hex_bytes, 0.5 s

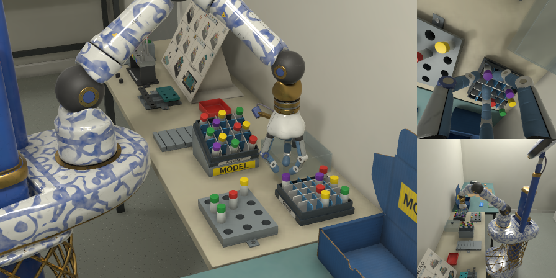R 170 726 1227, 1 100 0, 96 -1 26, 28, tips 0 -22 147, 19 11 147, -19 11 147. Base. Camera 818, -1 47 88, 100 2 0

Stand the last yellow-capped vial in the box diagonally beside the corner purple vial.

8603A782E82080481ECD3800800800800800800800800800800800800
